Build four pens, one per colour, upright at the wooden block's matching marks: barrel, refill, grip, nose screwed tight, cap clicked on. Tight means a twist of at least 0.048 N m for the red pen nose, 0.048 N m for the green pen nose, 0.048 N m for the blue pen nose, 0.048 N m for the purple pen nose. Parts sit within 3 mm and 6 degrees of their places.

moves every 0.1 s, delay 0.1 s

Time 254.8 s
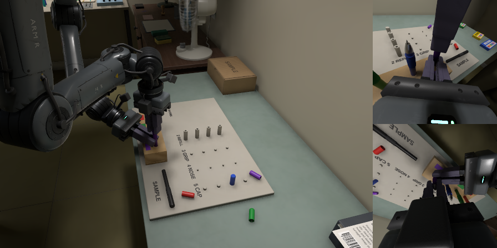C537 R473628412500600500414500551012e435566341 L474639412586534462460500408011e394565491

R500500500500523500500
R500500500500508500500
hold
R500500500500500500500
hold
R500500500500500500510
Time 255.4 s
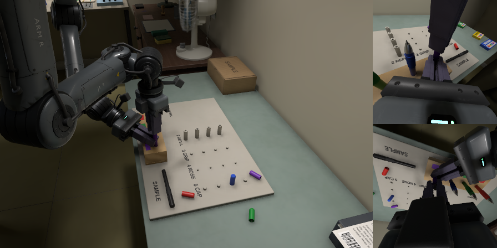C537 R473628412500600500433500574012e437566342 L474639412586534462460500408011e394565491

R500500500500500500507
hold
hold
hold
hold
R500500500500499500500
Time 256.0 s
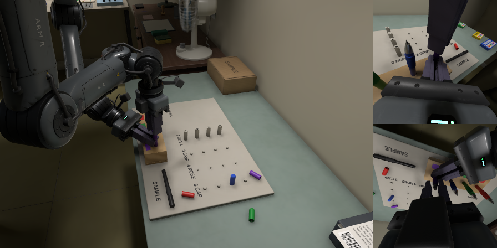C537 R473628412500600500433500574019e437566342 L474639412586534462460500408011e394565491

R500500500500487500500
R500500500500471500500
R500500500500457500500
R500500500500448500500
R500500499500444500500
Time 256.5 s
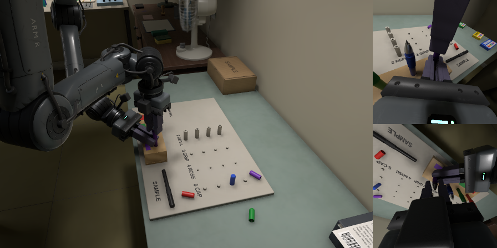C537 R473628412500600500409500541019e435566341 L474639412586534462460500408011e394565491

R500500500501443500500
R500500500501443500500
R500500501500443500500
R500500500500443500500
R500500500500443500500
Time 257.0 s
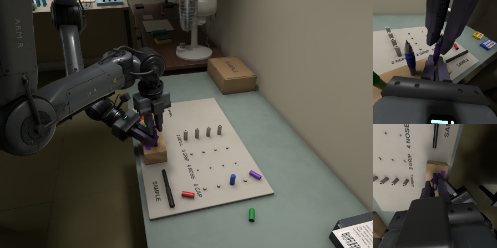C537 R473628412500600500422500438019e430564337 L474639412586534462460500408011e394565491

R499500500500442500500
R500500500500443500500
R500500500500443501500
R500500500500442501500
R500500501501443500500
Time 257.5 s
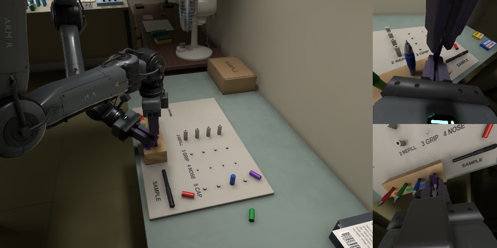C537 R473628412500600499521499402019e426563336 L474639412586534462460500408011e394565491

R500500500501443500500
R500500500500443500500
R500500500500442500500
R500500501500442500500
R500500500500443500500
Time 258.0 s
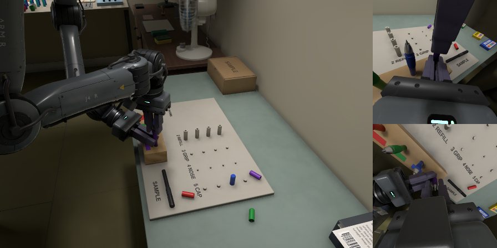C537 R473628412500600500597500475019e423563338 L474639412586534462460500408011e394565491

R500500500500443500500e500503514
R499500500500443500500
R500500500500443500500
R500500500500443500500
R500500500500450500500
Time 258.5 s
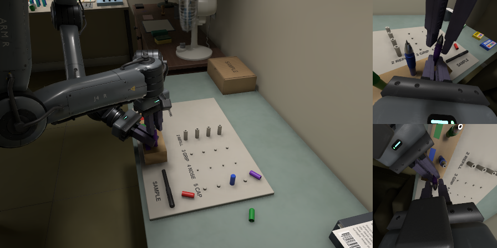C537 R473628412500600500565500576019e424565344 L474639412586534462460500408011e394565491

R500500500500459500488
R499500500500475500500
R500500500499491500500
hold
R500500500500502500500
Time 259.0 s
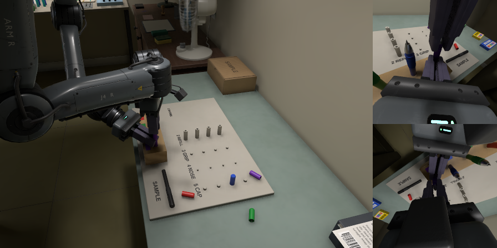C537 R473628412500600500508500600013e425566349 L474639412586534462460500408011e394565491

R500500500500513500500
R500500500500527500500
R500500500500540500504
R500500500500549500500
R500500500500553500500
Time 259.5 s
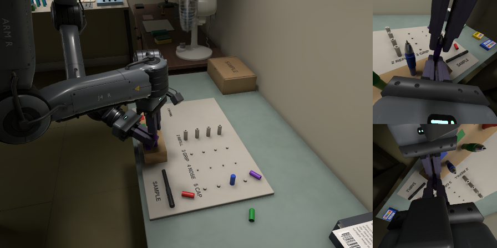C537 R473628412500600500545500589012e424565346 L474639412586534462460500408011e394565491

R500500500500553500500
R500500500500553500500
R500500500500553500500
R500500500500554500500
R500500500500554500500
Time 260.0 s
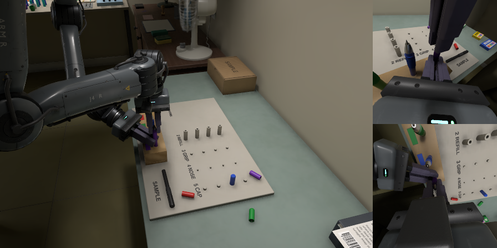C537 R473628412500600500600500508012e423564340 L474639412586534462460500408011e394565491

R500500500500553500500
R500500500500553500500
R500500500501554500500
R500500500501554500500
R500500500500554500500
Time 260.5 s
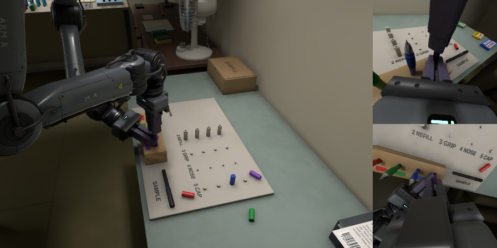C537 R473628412500600500557500418012e424563337 L474639412586534462460500408011e394565491

R500500500500554500500
R500500500500553500500
R500500500500553500500
R500500500500553500500
R500500500500554500500
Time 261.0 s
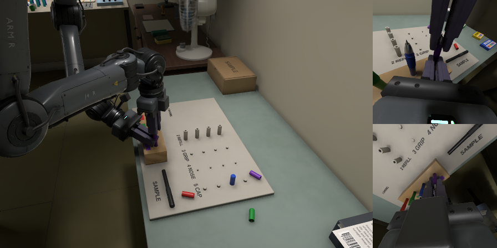C537 R473628412500600500459500409012e427564336 L474639412586534462460500408011e394565491

R500500501500554500500
R500500501500553500500
R500500500500553500500
R500500500500554499500
R500500500500554499500
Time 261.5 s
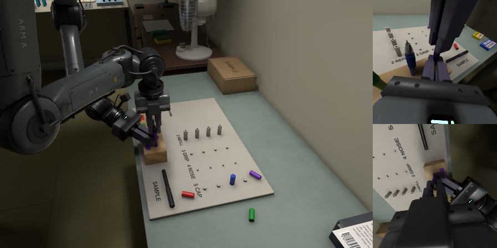C537 R473628412499600500401499489013e431565339 L474639412586534462460500408011e394565491

R500500500500553500500
R500500501500548500500
R500500500500539500500e507501504
R500500499500524500500
hold
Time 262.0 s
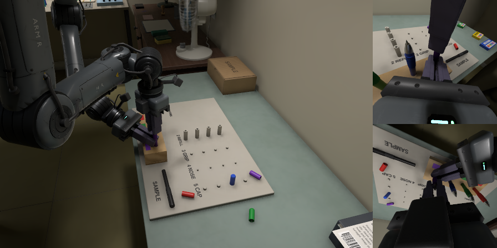C537 R473628412500600500431500573013e436566342 L474639412586534462460500409011e394565491

hold
R500500500500500501511 L500500500500499500514
hold
R500500500500500500500
hold
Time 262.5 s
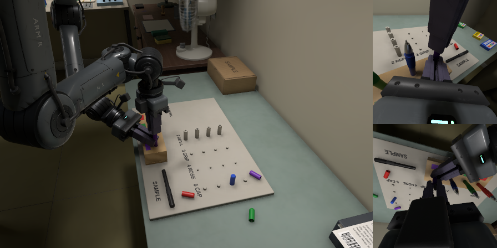C537 R473628412500600500437500578012e436566342 L474639412586534463460500408011e394565490

hold
R501498500500497500500 L497499502
R501494500500492500500 L492499504
R500486500500483500500 L481498511
R500479499500472501500e520495480 L471496520
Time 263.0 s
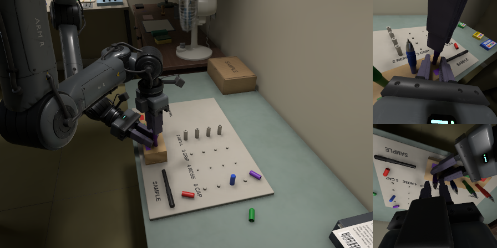C537 R473627412500600500433500574023e438566341 L472639413586534463461500408025e393565491

R504480492502463504500e498496486 L471495535
R509487484503458507500e476499496 L478496548
R509494486503469505500e473500502 L488497539
Re480500503 L496499516
R501500497500498500500e484499503 L500500500500500500500
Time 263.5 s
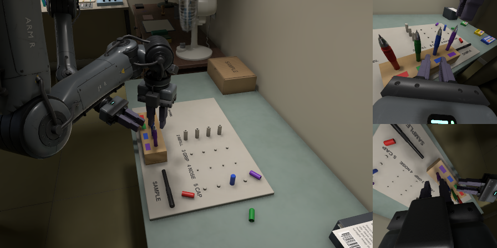C537 R476619407492600502403492521023e436564335 L459637431586534463460500408025e385559507

Re485499503
R503501497501495501506e481500507 L498500507
R511504485503481504500 L493499528
R518507473505468507500e468501530 L488497546
R521510467508463508500e474501539 L485496556
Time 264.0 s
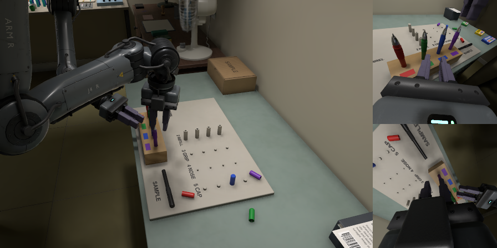C537 R479619403489599502401489506029e425564339 L458637436586534463460500408025e384557511

R523512462510461509500e491503539 L484496558
R524514460511460508500e506505536 L485496551
R524516462513461507500 L487497540
R523521464514461507500 L491498525
R521526468515461506500 L496499513
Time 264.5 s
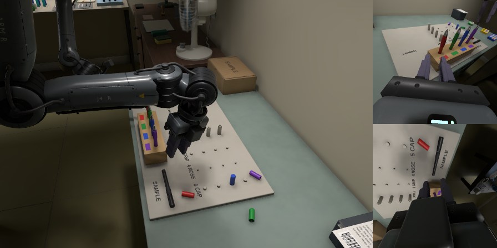C537 R492627383470595507426481435029e421566360 L449635465586534463460500408025e381545528

R516533476515465504500 L499500504
R510537486514471503500
R504532494509481501500
R502522497504490500500
R500513498 L500500500
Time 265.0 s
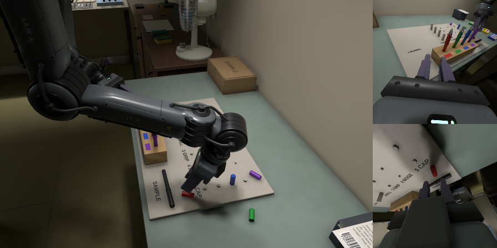C537 R499644372457590509476499403029e436568367 L448634468586534463460500408025e380544530

R501505500500499499500
R501502500
R500501500
hold
hold
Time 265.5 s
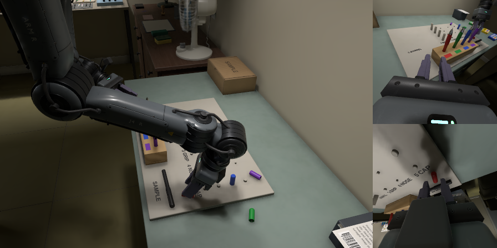C537 R499648372457590509480500402029e437568367 L448634468586534463460500408025e380544530

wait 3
R500495500
R500491500501498499500
R501491500505487494500
R501494500509473488500
R500498499510462484500
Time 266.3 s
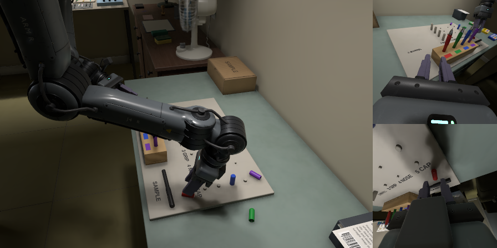C537 R500645372460591508489504401029e435568367 L448634468586534463460500408025e380544530

R500501499510455482500
R501501499508451481500
R501501499505450481500
R501501499502449482500
R502501499499450483500
